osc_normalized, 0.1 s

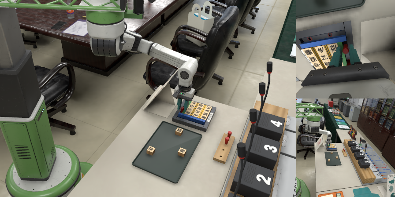R 680 172 49, 0 0 -100, -92 39 0, 26. Base. Camera 513 -1065 1042, -1 80 -61, 100 3 3

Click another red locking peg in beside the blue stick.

[0.008, -0.008, 0.084, 0.000, 0.000, 0.000, 0.46, 0.000, 0.000, 0.000]
